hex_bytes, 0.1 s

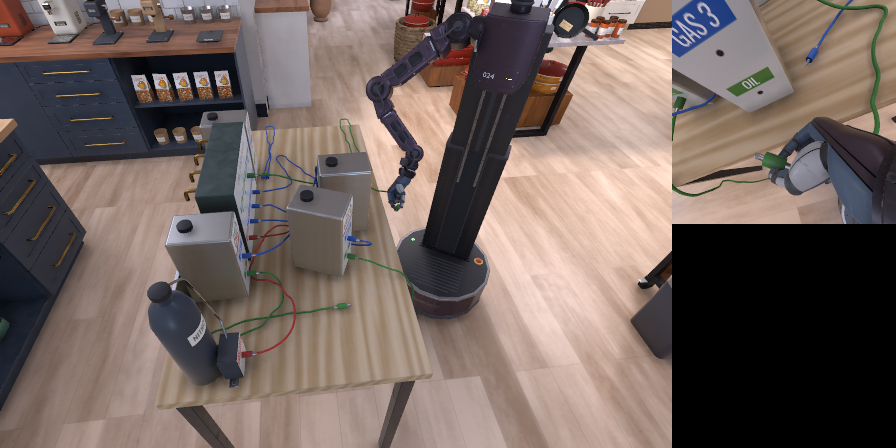R 228 918 993, 12 50 -86, -73 64 26, 5, tips 14 28 104, 13 53 105, 5 38 52, -8 36 47, -18 35 43. Base. Camera 1830, 0 71 70, 100 0 0

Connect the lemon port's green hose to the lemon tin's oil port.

83782281A7778D5949FFF800800800800800800800800800800800800800800800800800800
